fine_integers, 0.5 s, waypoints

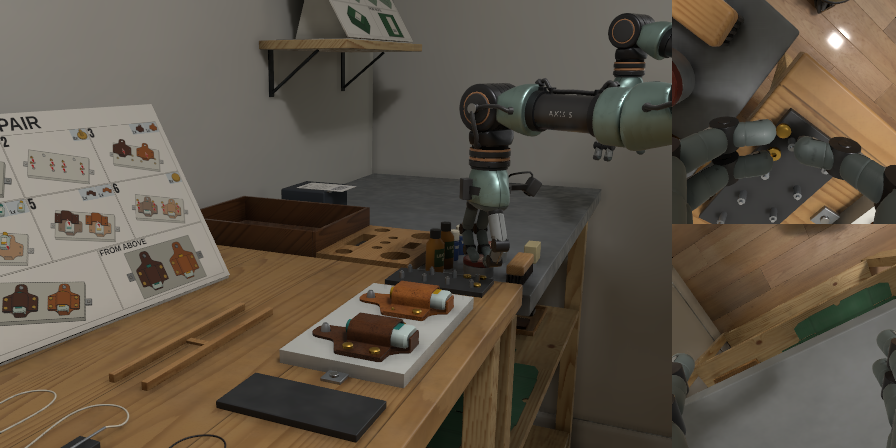R 545 -237 153, 0 0 -100, 0 100 0, 126, tips 0 -75 146, 12 74 147, -12 74 147. L 455 303 31, 0 0 -100, -87 49 0, 12, tips 0 15 130, 12 -13 130, -12 -14 130. Base. Camera -194 1120 326, 76 -62 -22, -63 -78 0
54515,-23679,15322,3,-31398,27,12610,0,-7490,14558,1151,7364,14674,-1152,7364,14674,45460,30269,3096,15839,-27126,-46,1182,0,1515,12958,1152,-1329,13038,-1151,-1427,13025,0,0,0

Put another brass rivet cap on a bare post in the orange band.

54518,-23711,15300,2,-31396,17,12610,0,-7487,14560,1152,7360,14675,-1151,7360,14675,45236,30004,766,15490,-27319,-37,1198,0,1548,13016,1152,-1340,13003,-1151,-1437,13018,-4,-3,-2
